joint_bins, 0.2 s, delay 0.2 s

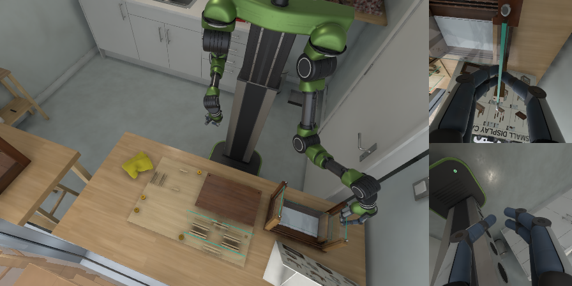R joints -12 -52 135 20 -82 124, 93 -212 891, -31 -30 -90, -28 -88 39, 13, tips 0 -16 146, 12 14 147, -12 15 146. L joints 40 21 98 -17 -86 -129, 516 584 1039, 27 -10 -96, 2 99 -10, 0, tips 0 7 145, 12 -7 146, -12 -7 146. Torso joints 716. Base. Camera 982 57 2038, -53 -14 -83, -34 94 6

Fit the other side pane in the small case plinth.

128 128 128 128 128 128 27 128 128 128 128 128 128 128 128 128 128 127 126 128 131 129 0 128 128 128 128 128 128 128 128 128 128 128 128 128
